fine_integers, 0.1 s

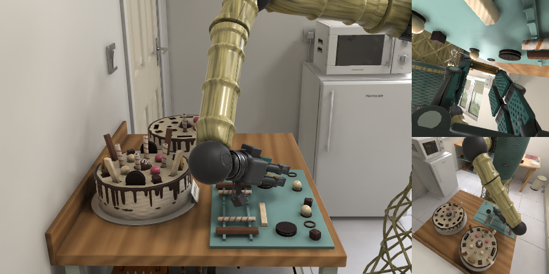R 603 -30 80, -80 -45 -40, 46 -88 6, 42. Base. Camera 1002 799 512, -26 -90 -35, -96 28 -2
60311,-2989,7981,23409,5278,-14963,4239,0,0,0

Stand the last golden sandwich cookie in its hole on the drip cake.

62061,-6618,11757,24617,4457,-12934,3906,-3,1,2
